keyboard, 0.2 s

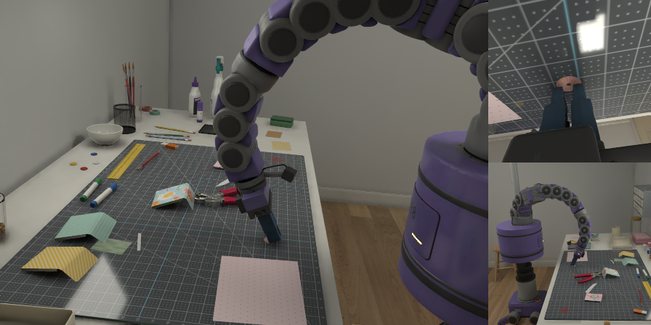R 103 500 878, 44 90 -4, 8 0 100, 9. Base. Camera 524, 3 35 93, 100 -7 0

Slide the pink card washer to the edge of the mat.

> d3
